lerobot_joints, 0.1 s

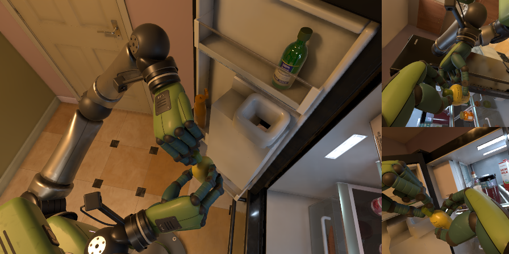R joints -22 146 83 133 -118 107 -26, 401 -105 1480, 93 22 -30, 35 -78 52, 30, tips 16 23 124, 24 68 125, 6 66 124, -10 43 56, -22 42 51. L joints 115 13 -52 65 142 -86 -68, 404 -72 1516, 13 -62 -78, 77 55 -31, 4, tips 15 -34 124, 15 -62 125, 7 -45 63, -10 -43 56, -22 -42 51. Camera 285 -195 1901, 36 37 -86, 69 -72 -2
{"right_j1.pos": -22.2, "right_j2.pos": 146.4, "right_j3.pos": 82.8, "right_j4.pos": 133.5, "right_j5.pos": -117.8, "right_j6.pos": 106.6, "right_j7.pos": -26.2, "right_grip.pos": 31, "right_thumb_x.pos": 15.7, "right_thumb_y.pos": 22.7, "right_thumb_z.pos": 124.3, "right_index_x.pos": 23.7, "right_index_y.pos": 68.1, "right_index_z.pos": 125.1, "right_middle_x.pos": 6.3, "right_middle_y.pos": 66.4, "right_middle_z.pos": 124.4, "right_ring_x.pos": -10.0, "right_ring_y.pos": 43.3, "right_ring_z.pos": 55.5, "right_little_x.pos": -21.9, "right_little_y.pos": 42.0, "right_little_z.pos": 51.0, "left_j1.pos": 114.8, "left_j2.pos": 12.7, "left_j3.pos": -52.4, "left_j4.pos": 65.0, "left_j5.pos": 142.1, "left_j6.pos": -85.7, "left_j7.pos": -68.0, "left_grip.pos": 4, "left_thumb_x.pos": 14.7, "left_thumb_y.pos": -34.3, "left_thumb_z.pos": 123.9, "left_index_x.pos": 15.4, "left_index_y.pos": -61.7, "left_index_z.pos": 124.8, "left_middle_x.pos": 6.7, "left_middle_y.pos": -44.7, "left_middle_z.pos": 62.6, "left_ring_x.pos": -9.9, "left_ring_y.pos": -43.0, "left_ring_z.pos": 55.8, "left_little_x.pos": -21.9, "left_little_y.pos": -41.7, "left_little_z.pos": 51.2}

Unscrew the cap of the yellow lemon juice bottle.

{"right_j1.pos": -20.2, "right_j2.pos": 146.2, "right_j3.pos": 80.6, "right_j4.pos": 134.0, "right_j5.pos": -118.4, "right_j6.pos": 104.8, "right_j7.pos": -28.8, "right_grip.pos": 15, "right_thumb_x.pos": 18.3, "right_thumb_y.pos": 44.9, "right_thumb_z.pos": 118.3, "right_index_x.pos": 22.2, "right_index_y.pos": 58.5, "right_index_z.pos": 122.3, "right_middle_x.pos": 5.9, "right_middle_y.pos": 58.5, "right_middle_z.pos": 121.8, "right_ring_x.pos": -10.3, "right_ring_y.pos": 42.8, "right_ring_z.pos": 55.6, "right_little_x.pos": -21.6, "right_little_y.pos": 42.1, "right_little_z.pos": 51.2, "left_j1.pos": 115.0, "left_j2.pos": 10.9, "left_j3.pos": -52.6, "left_j4.pos": 60.8, "left_j5.pos": 144.5, "left_j6.pos": -89.7, "left_j7.pos": -66.4, "left_grip.pos": 0, "left_thumb_x.pos": 17.0, "left_thumb_y.pos": -53.2, "left_thumb_z.pos": 117.1, "left_index_x.pos": 18.4, "left_index_y.pos": -42.8, "left_index_z.pos": 117.7, "left_middle_x.pos": 6.6, "left_middle_y.pos": -44.8, "left_middle_z.pos": 62.6, "left_ring_x.pos": -10.1, "left_ring_y.pos": -42.4, "left_ring_z.pos": 56.0, "left_little_x.pos": -21.4, "left_little_y.pos": -41.2, "left_little_z.pos": 51.5}
